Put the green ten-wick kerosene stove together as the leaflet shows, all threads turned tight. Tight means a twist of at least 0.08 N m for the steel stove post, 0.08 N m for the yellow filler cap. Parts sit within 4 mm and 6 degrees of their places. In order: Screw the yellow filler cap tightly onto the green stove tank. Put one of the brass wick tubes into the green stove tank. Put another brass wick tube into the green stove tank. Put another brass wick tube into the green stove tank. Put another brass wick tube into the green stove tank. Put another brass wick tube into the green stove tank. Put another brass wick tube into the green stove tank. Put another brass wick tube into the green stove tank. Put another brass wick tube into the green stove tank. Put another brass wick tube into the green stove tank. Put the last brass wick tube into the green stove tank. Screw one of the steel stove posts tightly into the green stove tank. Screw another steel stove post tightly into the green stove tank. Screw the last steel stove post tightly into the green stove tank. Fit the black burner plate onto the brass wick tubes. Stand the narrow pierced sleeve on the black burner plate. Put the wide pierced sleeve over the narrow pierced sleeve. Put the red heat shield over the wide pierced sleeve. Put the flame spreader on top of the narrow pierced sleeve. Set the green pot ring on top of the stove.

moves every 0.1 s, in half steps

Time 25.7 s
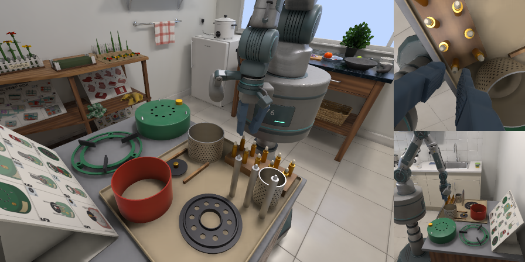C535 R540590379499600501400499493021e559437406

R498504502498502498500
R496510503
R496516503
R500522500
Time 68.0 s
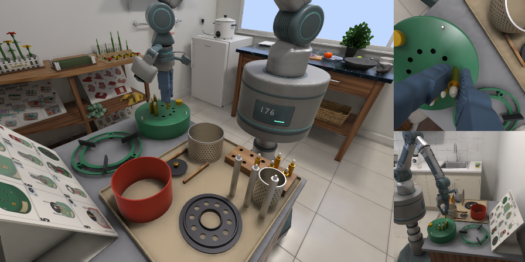C535 R475580411501600499489500401013e531442431

R479536516500494502500
R497522505
R502506502
hold
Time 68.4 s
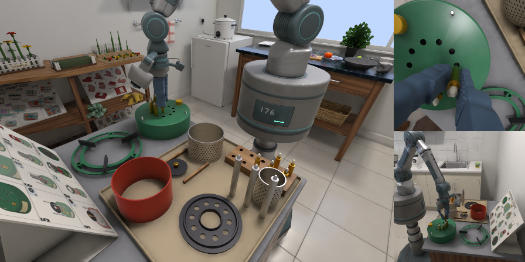C535 R471585413500600500492500400013e527446432

hold
hold
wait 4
R504506499
R502514498
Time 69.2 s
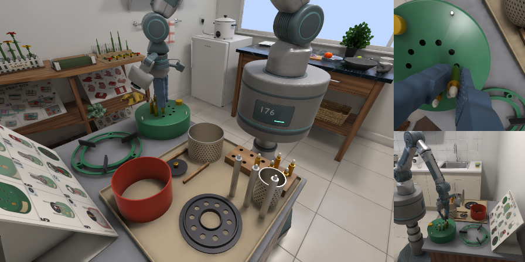C535 R472586413500600500492500400013e526446431

R502516498
R502514500
R504518501
R504522501
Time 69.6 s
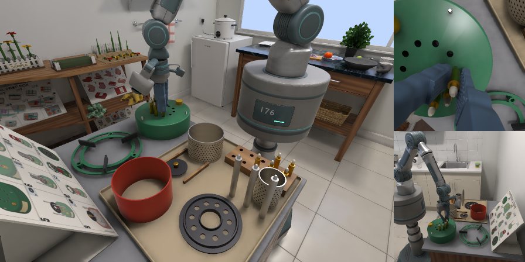C535 R472591412500600500492500400013e524449430

R502524502
R502522502
R502512502
hold
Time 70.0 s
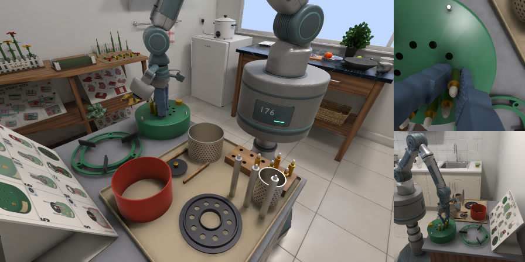C535 R472595412500600500492500400014e522451430

hold
R502500502500500500510
R502500502500500500508
hold
hold
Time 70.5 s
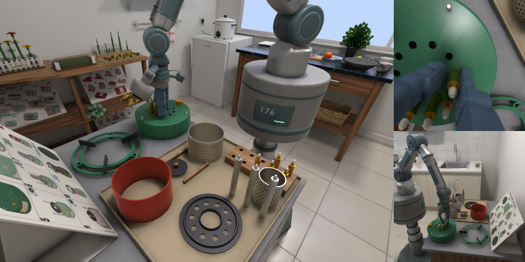C535 R471595412500600500492500400022e522451430

R502490500
R502478500
R502466498
R504458499
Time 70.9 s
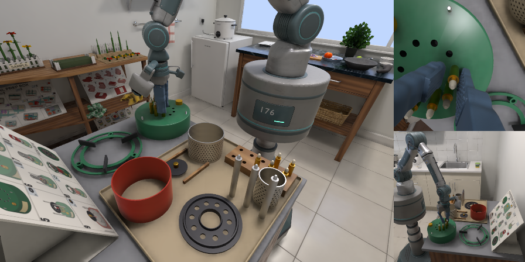C535 R471591412500600500492500400022e523449430

R504440499
R504412499
R524414485500494500500
R558444462500484500500
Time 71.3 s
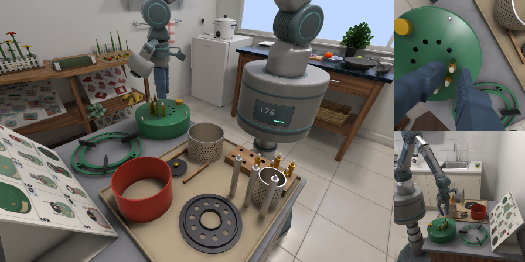C535 R473577411500600500493500400022e533441432

R584482440500476500500
R593504432500472500500
R593516434500472498500
R593520436500472498500
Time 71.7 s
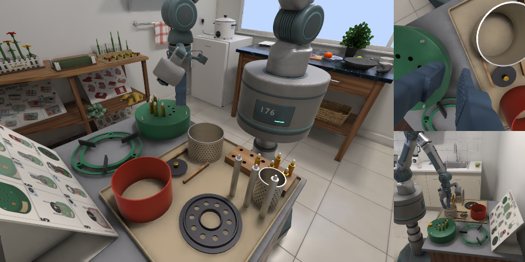C535 R493577396500600500514500401022e542437426

R593518434500472498500
R595518434500472500500
R595520434498472500500
R595520434498472498500
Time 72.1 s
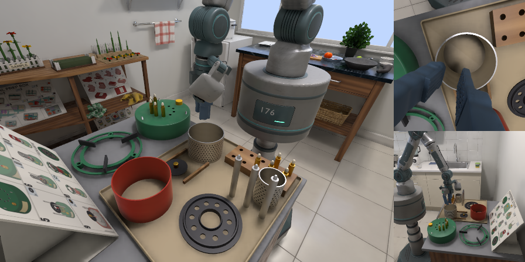C535 R509580384499600501531501405022e549436417

R595520434498472498500
R595520434500472498500
R593518434500472498500
R593518434500472498500
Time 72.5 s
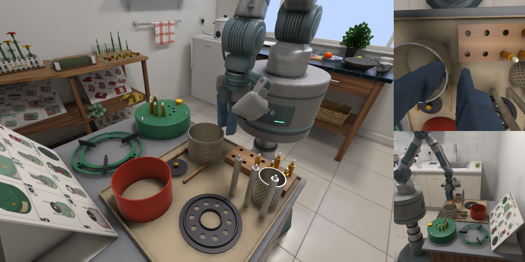C535 R531585369499600501552501414022e557437407

R593520434498472498500
R593520434498474498500
R580516443498478498500
R559512460498482498500
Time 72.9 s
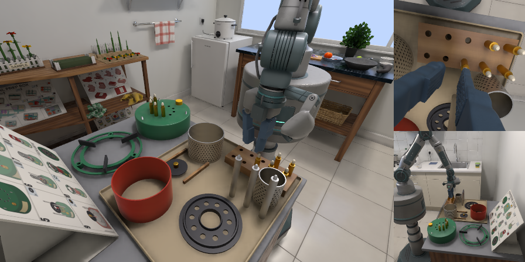C535 R546589358499600501565501424022e566440397

R534508477498490498500
R515502491500496498500
hold
hold
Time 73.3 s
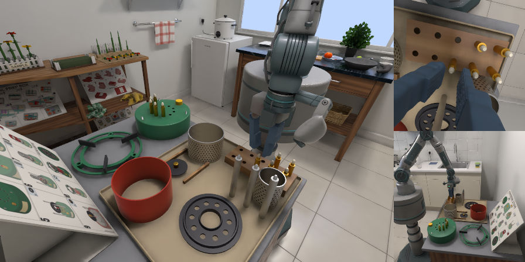C535 R551590354500600501568501427022e568441394

hold
hold
hold
R498498502
hold
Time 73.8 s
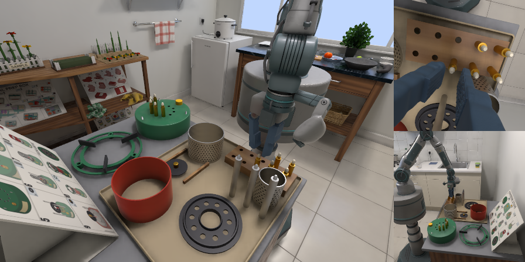C535 R551590354500600500568500427022e568441394

hold
hold
R501510504
R501524504
R501540504
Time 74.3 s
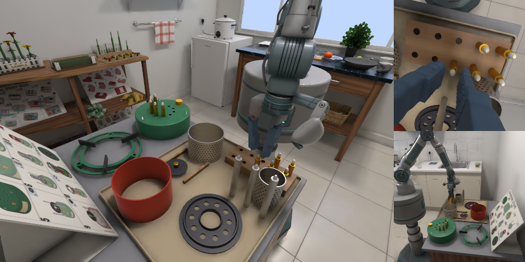C535 R551593355500600501568500427022e567443393

R500550502
R501550504498500500500
R501540504
R499524504
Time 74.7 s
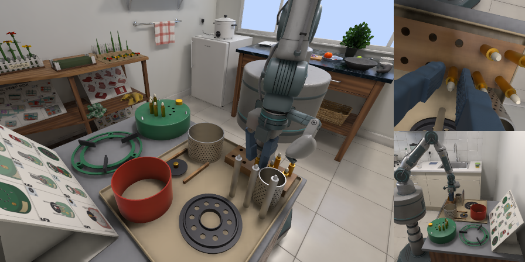C535 R551603355500600500568500427022e564449386

R497512505
hold
hold
R500498502
R500498502500500500486
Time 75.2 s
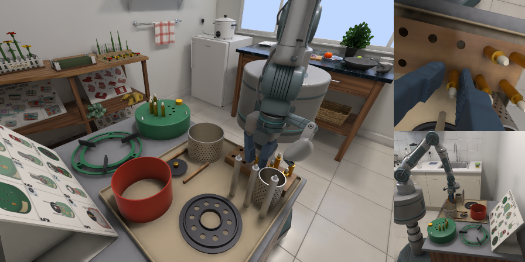C535 R550604355500600500568500427022e563451385

hold
hold
hold
hold
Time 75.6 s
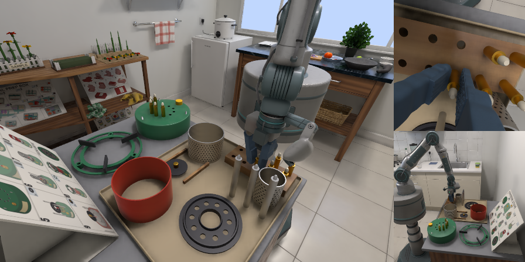C535 R550604355500600500568500427013e563451385

hold
R500488502
R500472502
R500444502
R500414502
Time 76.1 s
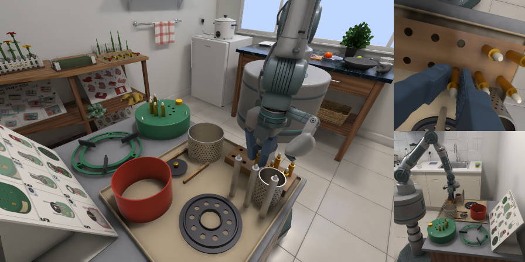C535 R550601355500600500568500427013e564447389

R490402512
R472408532
R449434553
R432464569
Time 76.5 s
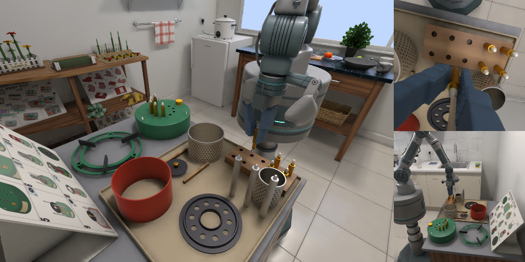C535 R545581361500600499568499427013e567435404

R422488577
R418498580
R418500582
R421500583
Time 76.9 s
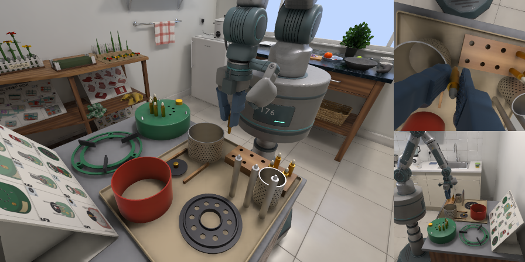C535 R528580377501600499568499427013e558433413

R420502581
R420502581
R418502582
R418502582
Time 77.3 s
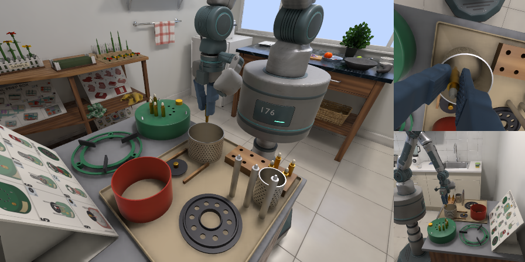C535 R511580393501600499568499427013e549434422

R420502581
R420502581
R420502581
R420502581
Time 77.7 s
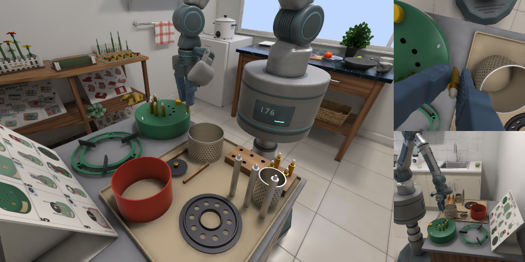C535 R495581409501600499568499427013e541436430

R420502581
R420502581
R422504581
R422504581
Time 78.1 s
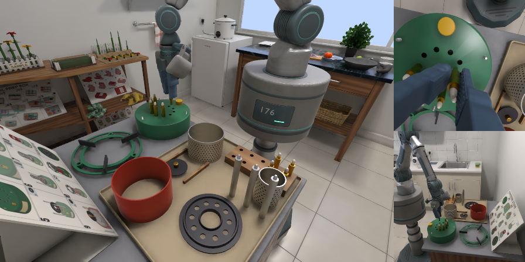C535 R478581426501600499568499427013e532440439

R436510566
R461522540
R483522518
R497512507
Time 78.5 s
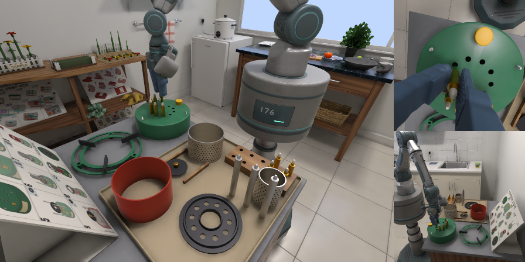C535 R468585435501600500568499427013e525445443

hold
hold
hold
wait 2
R504498499
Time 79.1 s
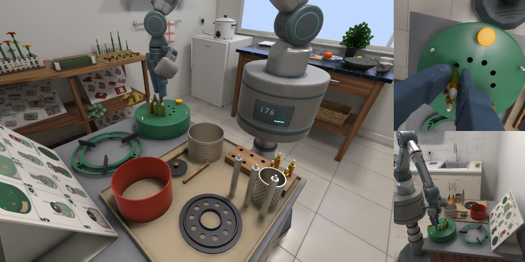C535 R468586435500600500568500427013e525445443

hold
hold
hold
R504506501
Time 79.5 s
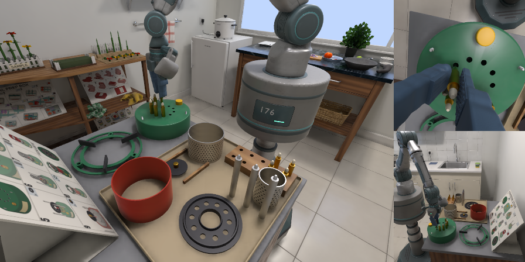C535 R468586435500600500568500427013e525445443

R504514501
R504516501
R502514502
R502516502
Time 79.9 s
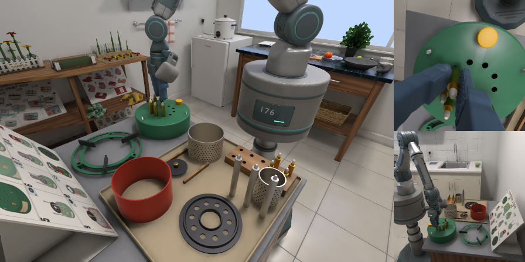C535 R469590435500600500568500427013e523447443

R502522502
R502524502
R502522502
R502512500
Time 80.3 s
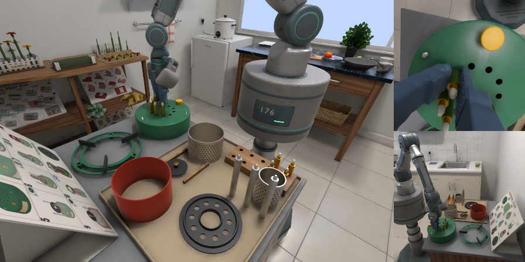C535 R469595435500600500568500427013e520450443

hold
hold
R504500501500500500510
R504500501500500500508
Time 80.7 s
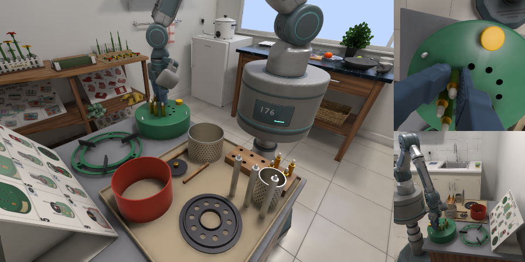C535 R469595435500600500568500427021e520450443

hold
hold
R502494502
R502486500
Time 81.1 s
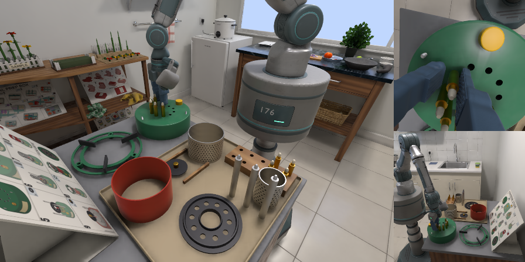C535 R469595435500600500568500427022e520450443

R504474499
R504462499
R504450499
R504424497
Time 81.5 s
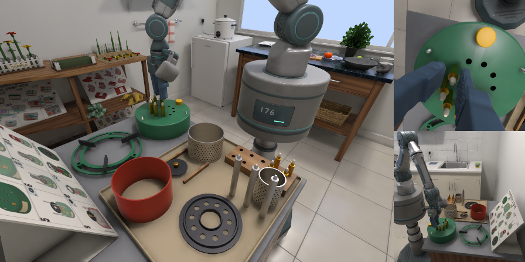C535 R469587435500600500568500427022e524446443

R513406491
R541424469
R571462445
R588494429500502498500
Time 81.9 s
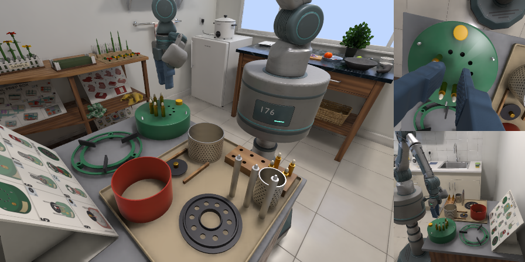C535 R478574427500600500568500427022e536437441

R592508429
R594514428
R592516429500502500500
R593516426
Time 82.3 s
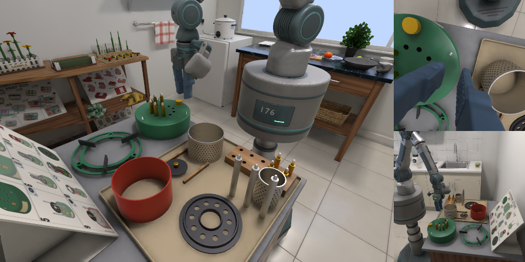C535 R495577414500600501567501426022e544433433

R594516428498502498500
R594514428498502498500
R592514429
R591516427498502500500
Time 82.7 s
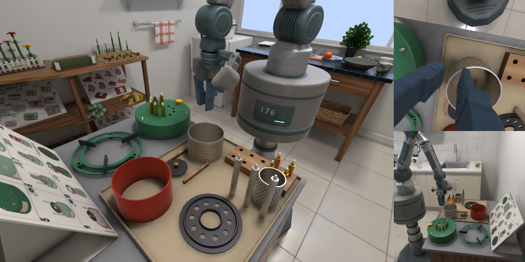C535 R515581397500600501566501425022e551432424

R593516426
R594516428498502498500
R594516428
R591516427498502498500
